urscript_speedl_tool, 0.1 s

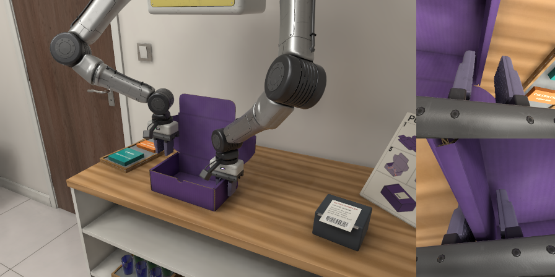R 53 544 885, 0 100 0, -86 0 51, 28. L -155 458 1006, 0 100 0, -86 0 51, 28. Base. Camera 581, 0 38 92, 100 1 0

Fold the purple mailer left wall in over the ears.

speedl(in_tool([-0.005, -0.003, -0.227, 0.00, 0.00, 0.00]), a=5) # right
rq_move(255) # right
speedl(in_tool([0.043, 0.078, -0.020, 0.00, 0.00, 0.00]), a=5) # left
rq_move(255) # left
set_base([0.000, 0.000, 0.00])
